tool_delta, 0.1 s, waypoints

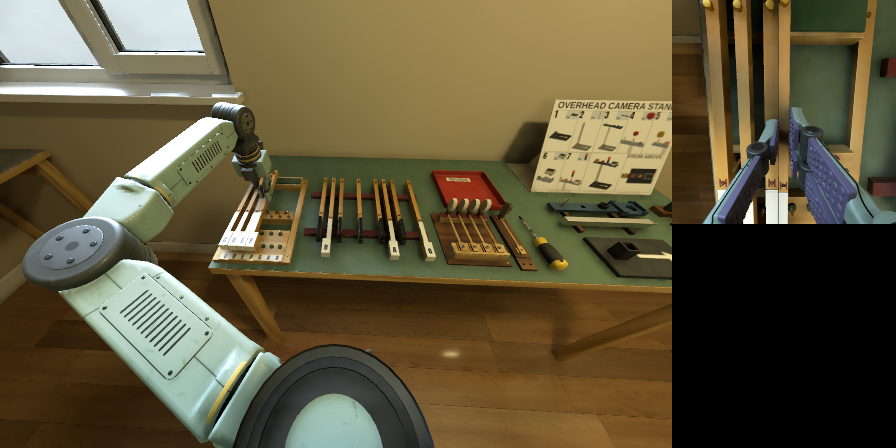R -224 449 560, 2 98 18, 100 -1 -5, 10. Camera 518, 0 73 69, 100 0 0

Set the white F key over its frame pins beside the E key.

R500500500500500500506
